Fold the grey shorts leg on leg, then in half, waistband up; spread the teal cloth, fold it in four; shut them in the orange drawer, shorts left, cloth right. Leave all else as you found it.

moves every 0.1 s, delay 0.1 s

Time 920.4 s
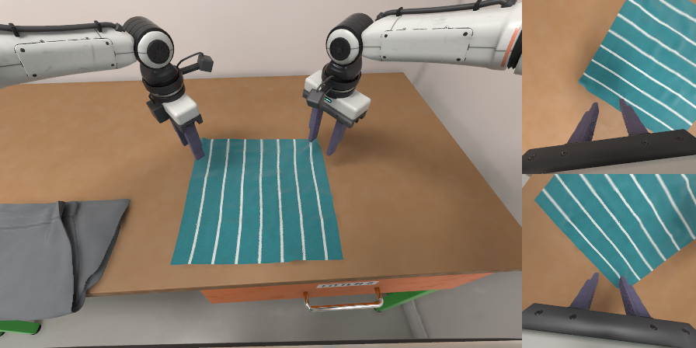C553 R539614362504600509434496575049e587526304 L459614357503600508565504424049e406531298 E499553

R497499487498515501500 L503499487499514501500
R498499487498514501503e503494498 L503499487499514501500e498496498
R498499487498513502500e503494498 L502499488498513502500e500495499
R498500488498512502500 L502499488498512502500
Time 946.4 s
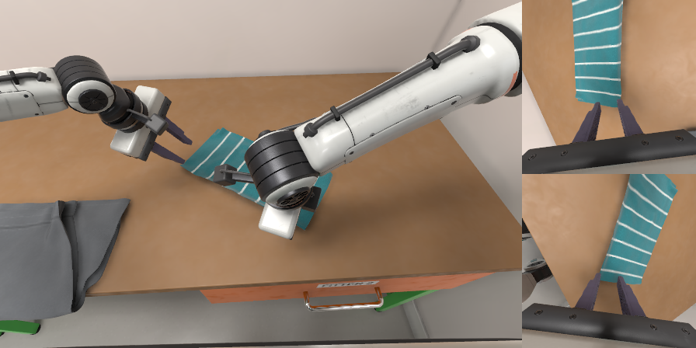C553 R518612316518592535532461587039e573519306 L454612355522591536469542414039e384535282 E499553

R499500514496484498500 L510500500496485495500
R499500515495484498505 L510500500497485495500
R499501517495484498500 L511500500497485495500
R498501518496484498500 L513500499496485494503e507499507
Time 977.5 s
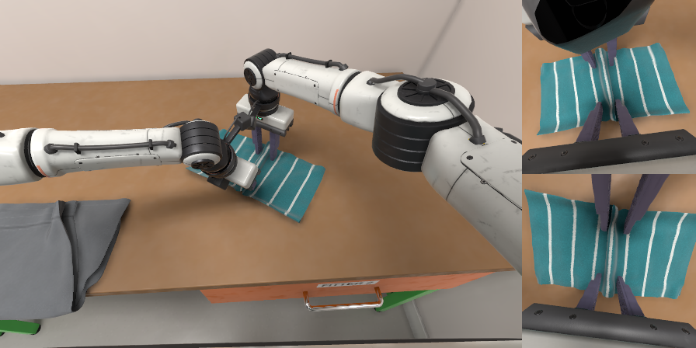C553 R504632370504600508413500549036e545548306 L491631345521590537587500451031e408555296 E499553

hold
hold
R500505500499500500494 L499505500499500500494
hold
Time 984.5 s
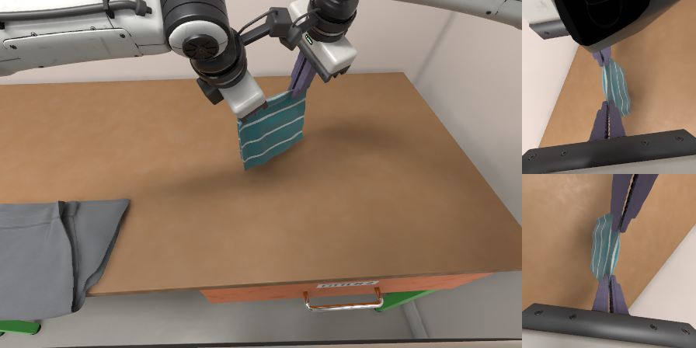C553 R520583372487592538449461576004e589521302 L496582356516583553551539423004e413528300 E499553

R515499512508512503500e510496495 L509499520508512503500
R514499512508512503500e509497495 L509499522508511503500
R514499513508511502500 L509500522508511502500
R513500513508510502500 L509500523507510502500
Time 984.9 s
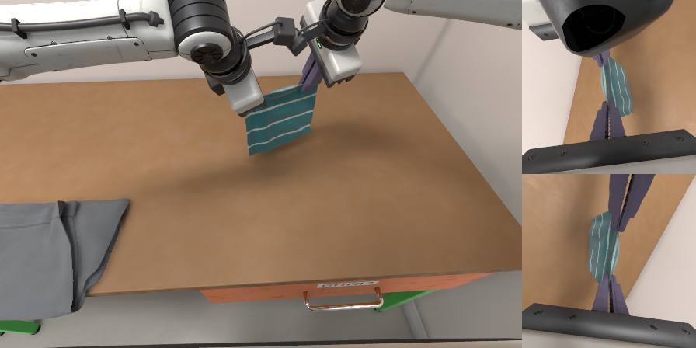C553 R525582377490586549463451579004e594521300 L500582364522578559537549421004e414529301 E499553

R513500513507510502500 L508499524507510502500
R513501513506510502500 L509499524507509502500
R511500514506509502500 L509500523507509502500
R511501514507509502500 L509501523506509502500
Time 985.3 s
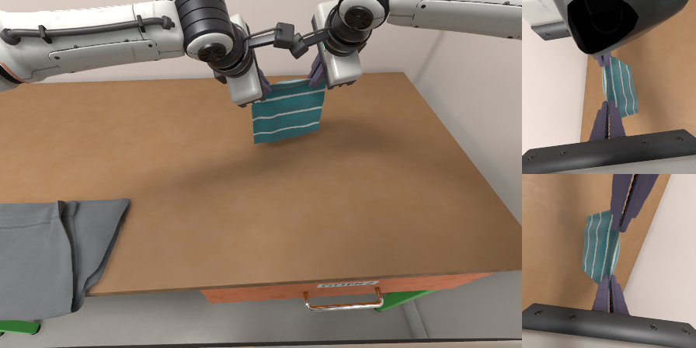C553 R532582384496580560478441577004e595522299 L504582376529572563522559423004e416531302 E499553

R511501513506509502500 L508501523506508502500e509500503
R510501513506508502500 L508500522506507502500e509501503
R510500513506507502500 L508499521506507502500e509504503
R509501513505507502500 L508501521505507501500e510504503
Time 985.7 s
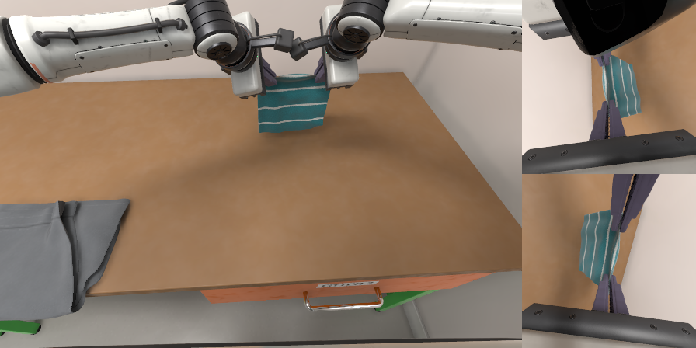C553 R536583389502574567489433574004e595524300 L508583386535568565510566426004e419533303 E499553

R509502512504507502500 L507502520505507501500
R506500508503504501500 L504500513
hold
hold
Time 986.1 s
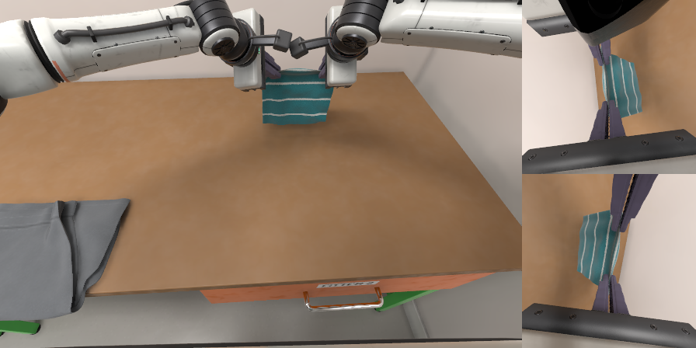C553 R539583394505570571496429571004e595525300 L511582392539564566503570429004e423534304 E499553

L499500500
hold
R500500500
R500500500
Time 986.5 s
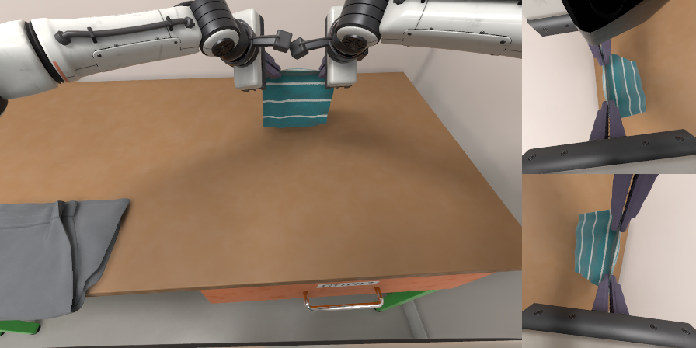C553 R539583394505570571496429571004e595525300 L510582392539564566504571429004e423534304 E499553

B498500500
B490500500
B478500500
B466500500
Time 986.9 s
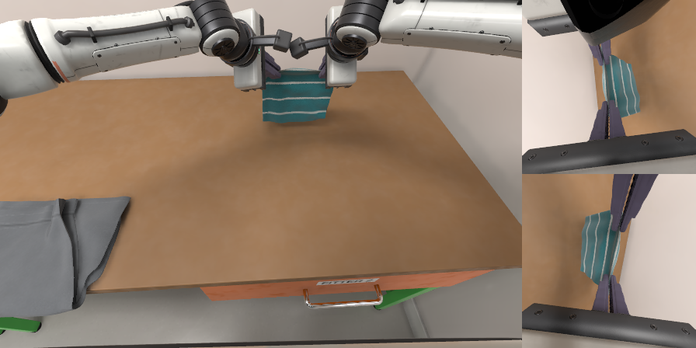C553 R539583393505571571496430571004e595525301 L510583392539565566504570429004e423534304 E499553

B456500501
B447500501
B441500501
B437500501
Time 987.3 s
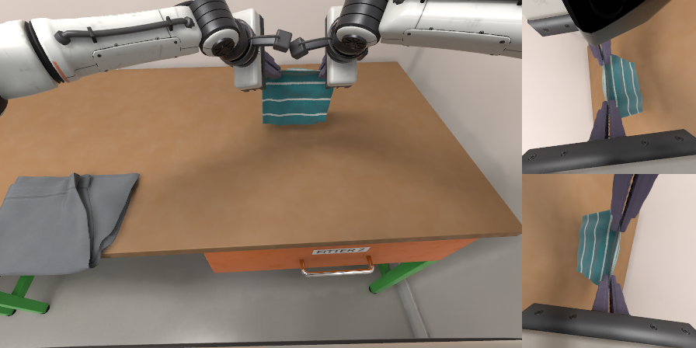C553 R539583393505571571496429571004e595525303 L510583392539564566504570429004e423534307 E499553

B435500501
B436500501
B440500500
B446500500
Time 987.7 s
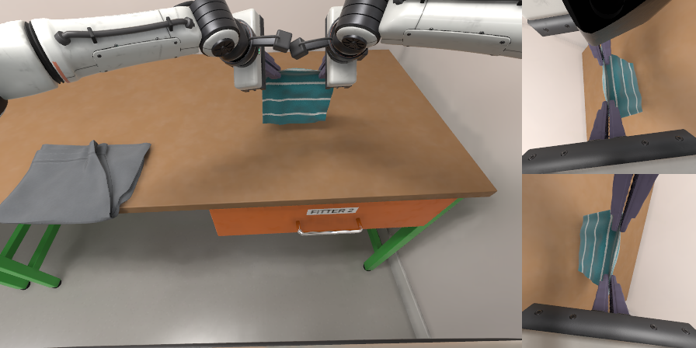C553 R539582394505570571496429570004e595525304 L510582392539564566504571429004e423534308 E499553

B453500501
B462500501
B473500500
B486500500
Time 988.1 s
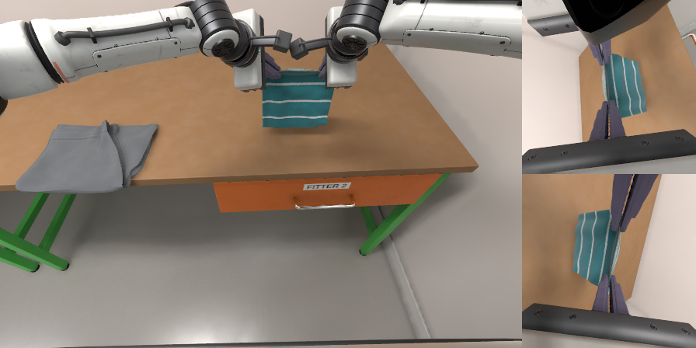C553 R539582394505570571496429570004e595525302 L510582392539564566504571429004e423534306 E499553

L500502502
hold
hold
hold
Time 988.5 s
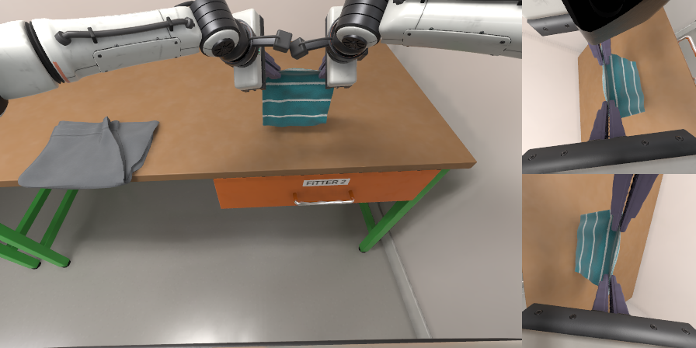C553 R539583393505570571496429571004e595525300 L510583392539564566504570429004e423534304 E499553

hold
hold
hold
hold
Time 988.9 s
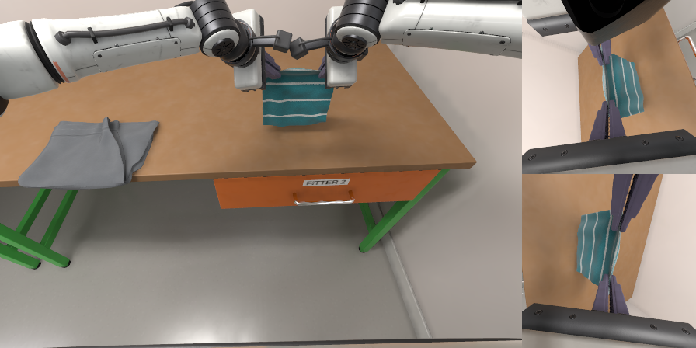C553 R539583394505570571496429571004e595525300 L510582392539564566504570429004e423534304 E499553

E496498
L500500500 E483491
E470484
E468483
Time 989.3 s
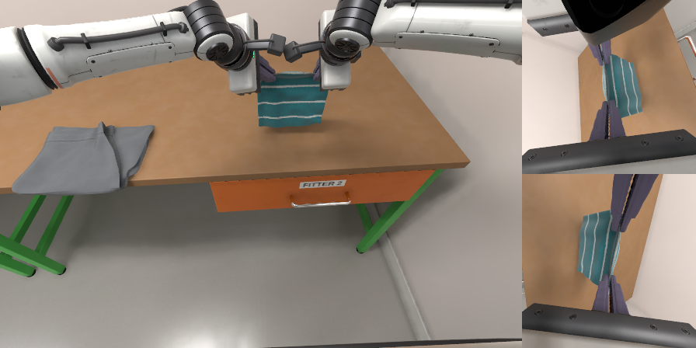C552 R533583395503570571494429570004e592525303 L505583392536564567506571429004e421534301 E497552

hold
hold
hold
hold
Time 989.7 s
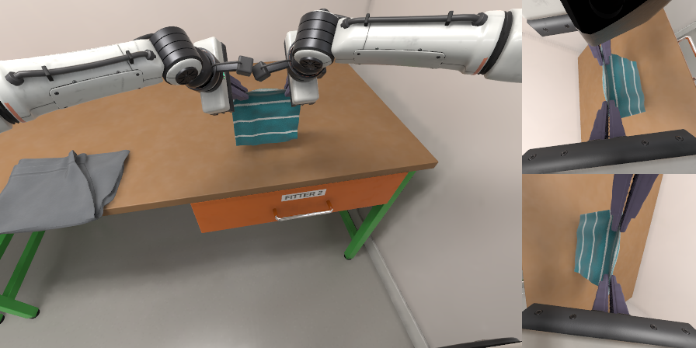C549 R518584396496570571487429570004e586526311 L490584391530564571513571430004e415535293 E491549

hold
hold
hold
hold
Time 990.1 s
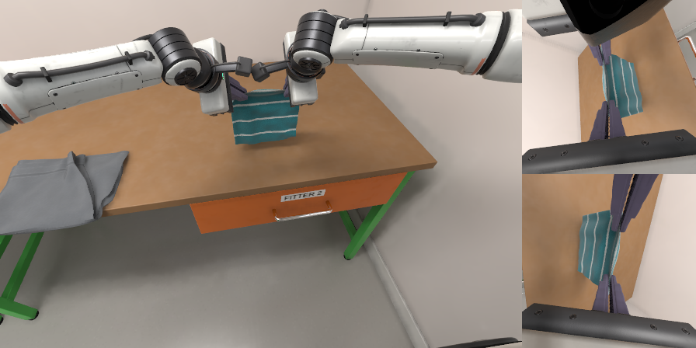C549 R518584396496570571487429569004e585526311 L490584391530564571513571430004e415535292 E491549

hold
hold
hold
hold
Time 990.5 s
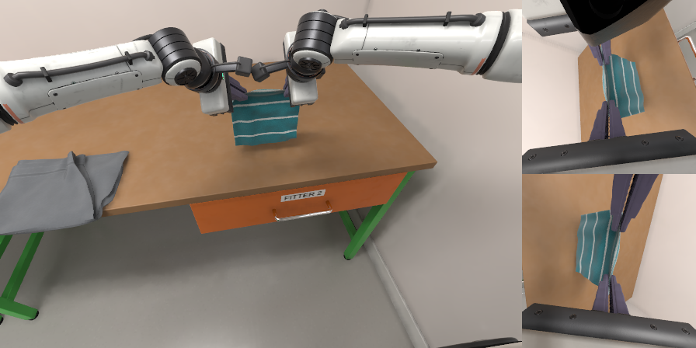C549 R518584396496570571487429569004e585526311 L490584391530564571513571430004e415535292 E491549

hold
hold
hold
hold
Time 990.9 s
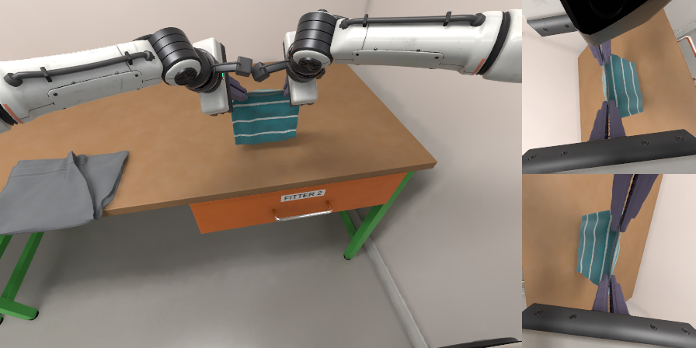C549 R518584396496570571487429569004e585526311 L490584391530564571513571430004e415535292 E491549

hold
hold
R502506504501500500500 L502506505501500500500
R504512509503501501500 L504512509503501501500
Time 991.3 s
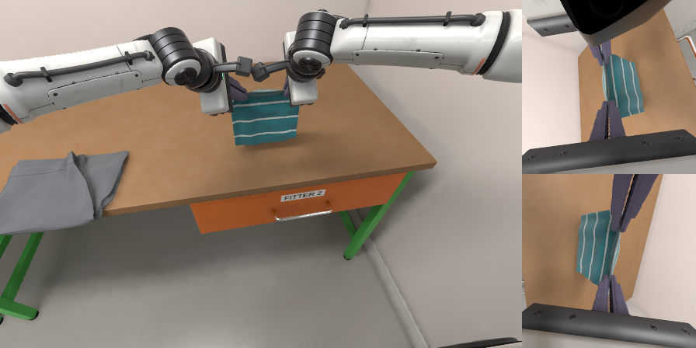C549 R518584397496570571487429569004e585526311 L490584392530564571513571430004e415535292 E491549

R504516509504501501500 L504515508503501501500
R504515505503500501500 L503514505504500501500
R503514499503500501500 L503513500504500500500
R502514494504500501500 L502514494504500500500
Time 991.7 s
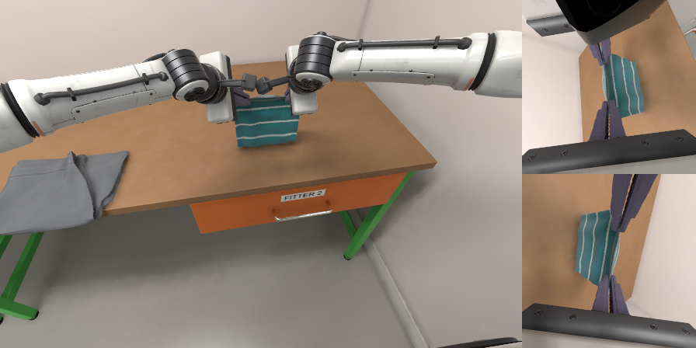C549 R520590399496567574488426566004e586530312 L491590394530561574512574434004e417539293 E491549

R502514488504500501500 L501515488504500501500
R503515484504500500500 L503515483504500501500
R504516482505501500500 L504515482504500501500
R504517482505501501500 L503517482504500501500
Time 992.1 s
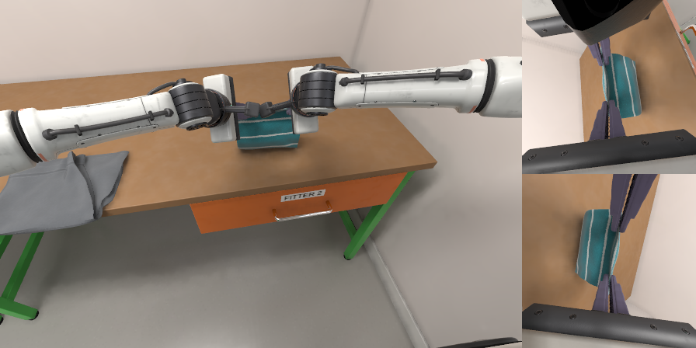C549 R521597394495562578489422561004e590534311 L492596389529557577511578438004e414545292 E491549

R504518482504500501500 L504518482505500501500
R505519482504500501500e508512496 L504518482505500501500
R505519481505500501500e508511496 L505519482505500501500
R505519481506500501500 L505520481505500500500
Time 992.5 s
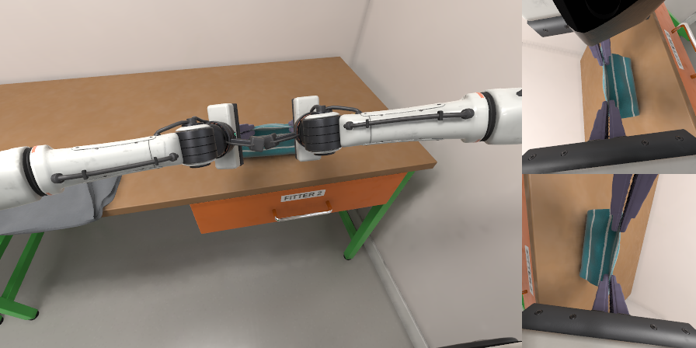C549 R522605386494557582491418556004e594540309 L494604381528551581510582444004e412554289 E491549

R505520481505500500500 L505520481505500500500
R505519481505500500500 L505519481505500501500
R506520482506500501500 L505520481505500502500e501520492
R506520482506500501500 L505519482506500501500e502520492
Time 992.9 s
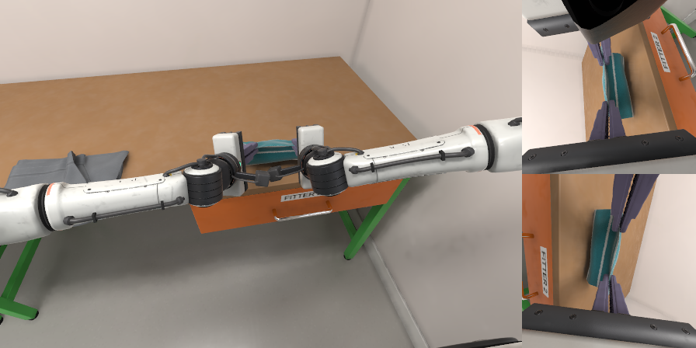C549 R524612378494551586491414550004e596547307 L496612374528546584509586450004e411564286 E491549

R506518483505501501500 L506518483506500501500
R505517483505500501500 L505518483505500501500
R504516484505500501500 L504516484505500501500
R504515485505500501500 L504515484505500501500
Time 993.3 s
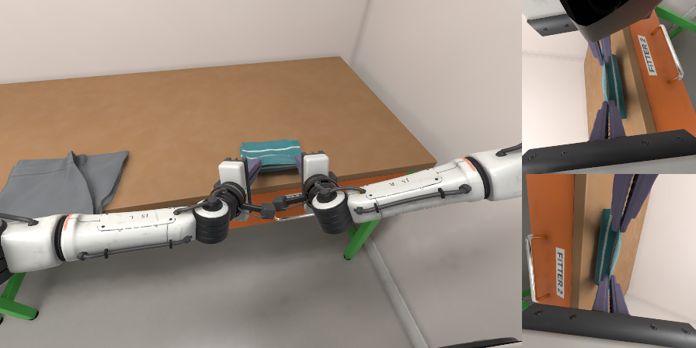C549 R527620371493544590493410543004e598555305 L499619366528539588507590457004e412572282 E491549

R503513486505500500500 L504514485504500501500
R503513486504500500500 L503513486504500500500
R503512486504500501500e497511497 L503512487504500500500
R503510487505500501500 L502511487504500501500
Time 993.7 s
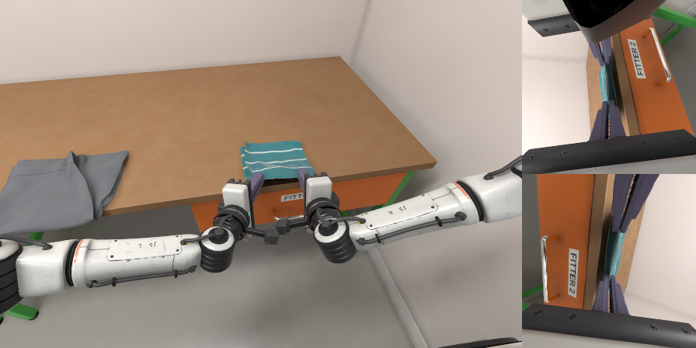C549 R528627364492537593494407536004e598561303 L500626359527533590507593464004e413580278 E491549

R503509488504500500500 L502509487504500501500
R502508489504500500500 L502508488504500501500
R501505492 L501505493
hold
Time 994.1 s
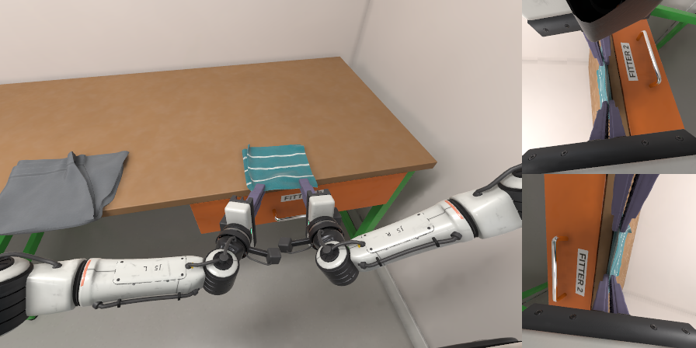C549 R529631359492531595494405530004e597566301 L501630353527528592505595469004e414585274 E491549

hold
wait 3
R500500501
hold
hold
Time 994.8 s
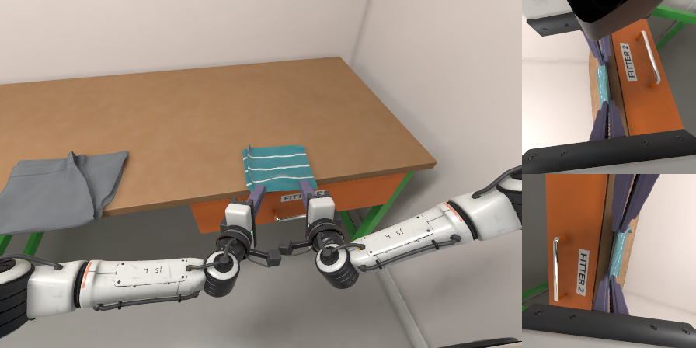C549 R529631358492531595494405530004e596567301 L501631353527528592505595469004e415585274 E491549

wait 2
R500500500501500501510 L500500499501500500508
R501501499501501501520 L500501499501500500520
R501501498501501500500 L500502499501499500500
R500501498502500500532 L500501499502499500532
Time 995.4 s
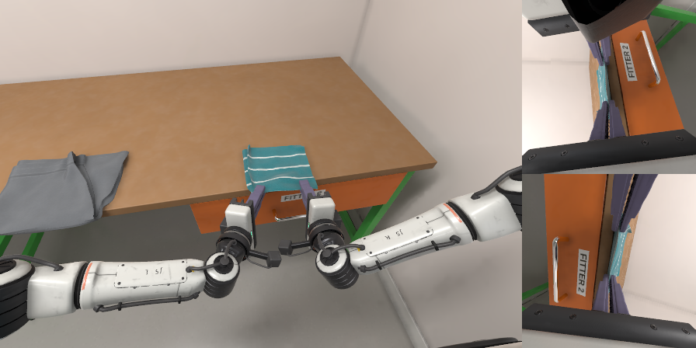C549 R529631358492530595495405530004e596568301 L501631353527528592505595470004e415586274 E491549

R500501498 L501501498502500500500e502500501
R501501499502500500500 L500501498502500500500
hold
hold
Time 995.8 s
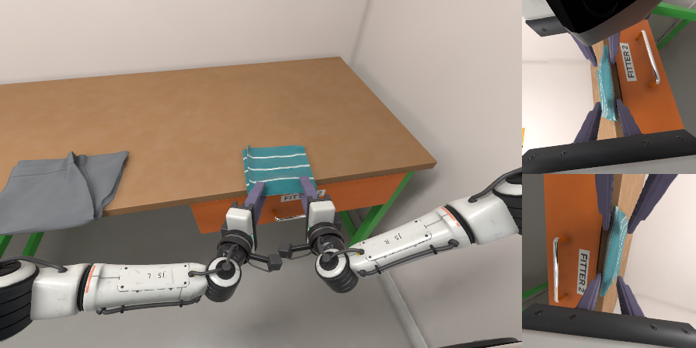C549 R529631358492528596495404528036e596569300 L501631352526525593505596472036e416586274 E491549

hold
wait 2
B492500501
B477500502
B461500503
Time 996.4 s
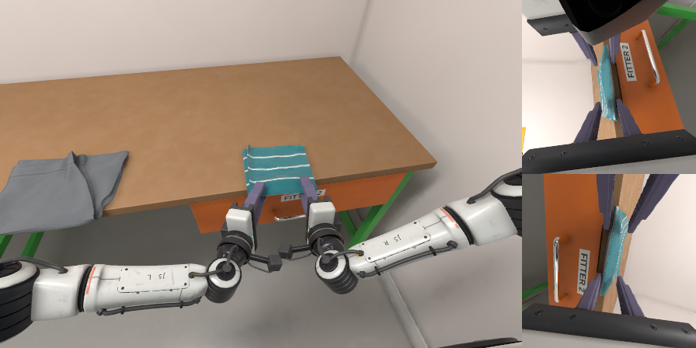C549 R530632357492527596495404527036e596569300 L501631352526525593505596473036e416586273 E491549

R500498497 B450500504
B445500505
L500500500 B447500505
B454500504
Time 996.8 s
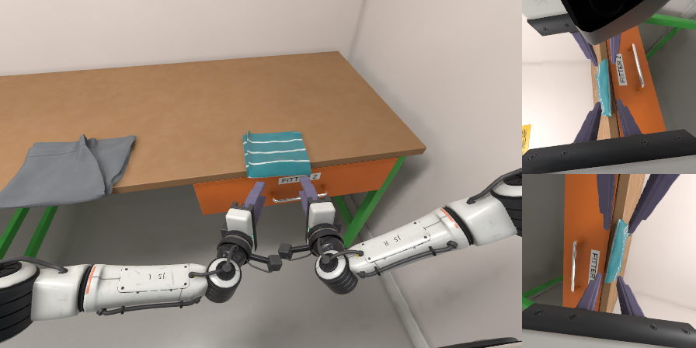C549 R530631357492527596495404527036e596569300 L501631352526525593505596473036e416586273 E491549

B466499503
B481499502
hold
hold
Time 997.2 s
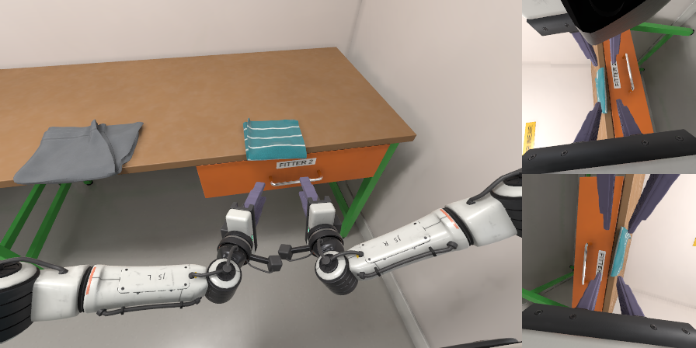C549 R529631358492527596495404527036e595569301 L501631353526524593505596473036e415587274 E491549

hold
hold
hold
hold
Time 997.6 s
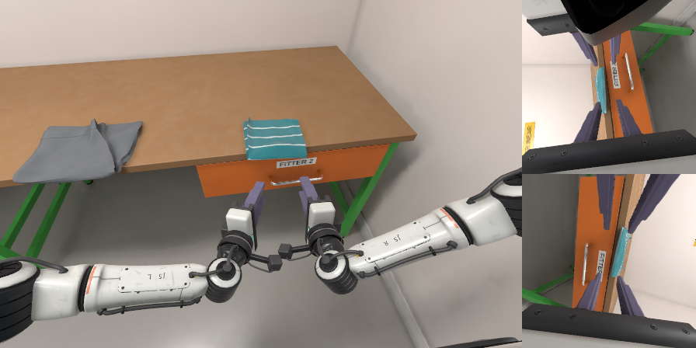C549 R530631357492527596495404527036e596569300 L501631352526525593505596473036e416586274 E491549

R503509503499499500500 L496496498499496499500
R505518506497499500500 L491492496498492498504
R507523507496499500500 L489490494497490498500
R506524508496498500500 L486490494497490498506
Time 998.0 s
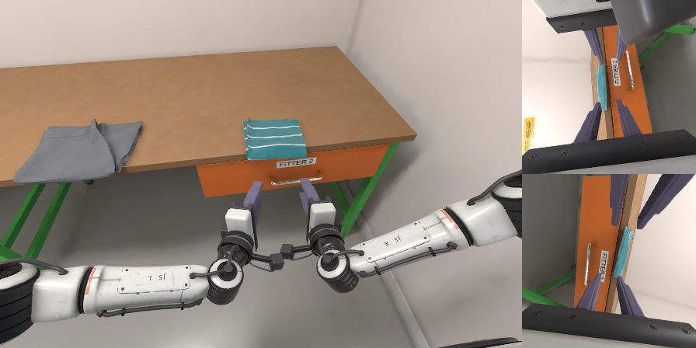C549 R531635359491529595495404529036e596570300 L500629352521526594508596472036e416587273 E491549

R506525509495498500500 L483489492497488497500
R506526510494498500497e499500501 L480489491497487497503
R506525511494498501500e498499502 L477488489497486497500
R505525513494497501500e497500501 L473488488496486498500
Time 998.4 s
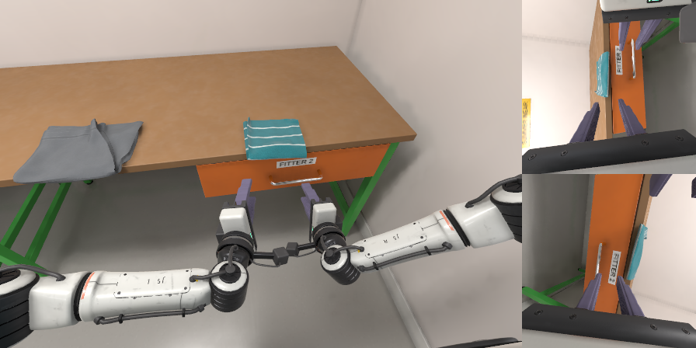C549 R533646363489535593494407535036e596571299 L492625348506530595517594469044e416589271 E491549

R504523514495498500500e495502501 L471489485496490501500
R504521514496499499500e492505502 L469489484497495504500
R502519515 L466490483497498506500
R502517516497500500500 L465490483496500506500e470486492
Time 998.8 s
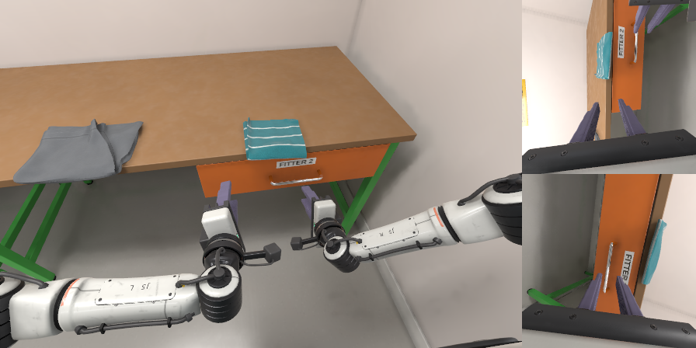C549 R535656369486542590493409541033e594572300 L480620342492535593521592467044e411589269 E491549

R501515515 L464491483497500506500e469484490
R500513514498500500500 L464493482497500506500e470485487
R499511513498500499500 L466494483497500505500e471486485
R499508513498500499500 L467494484498500504500e473486484
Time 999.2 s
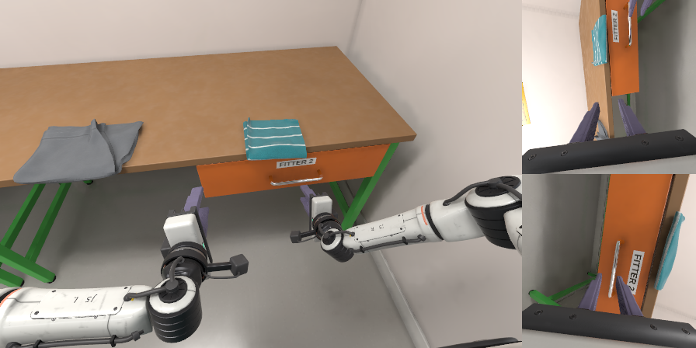C549 R536663376486544589493410544033e589575300 L464616334489539591512592462044e397582264 E491549

R499506512498500500500 L469496485498500504500e475486483
R499504511 L473497487498499504500
R499503506499500500500 L483498492
R499502501 L494499497499500501500
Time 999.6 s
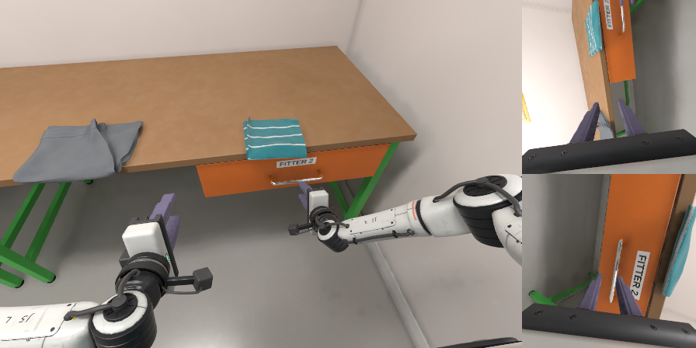C549 R535666381487546588493411546033e586575301 L451614327487542590507591459044e386576257 E491549

hold
L500500501
R500499501
R499500506
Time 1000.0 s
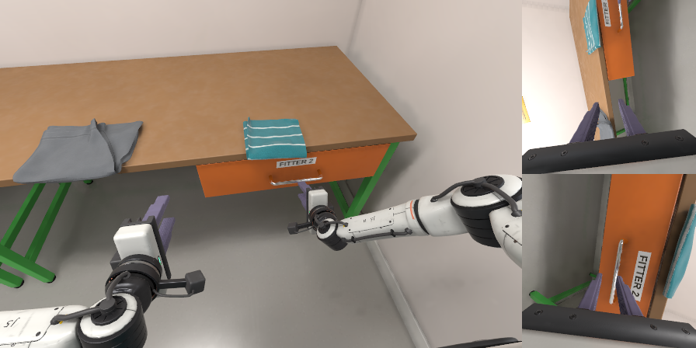C549 R535666381487547587493412546033e586576301 L450614326487543589506590458044e385575256 E491549

R499500512
R498500514
R498499514
R498499514
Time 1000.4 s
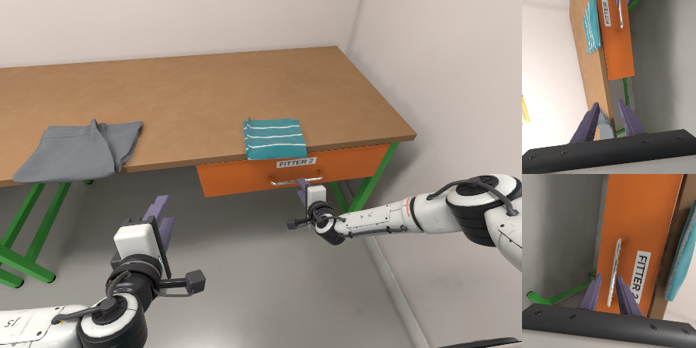C549 R534666386487547587493412546033e584576302 L450614326487543589506590458044e385575256 E491549

R498499513
R499500508
hold
hold
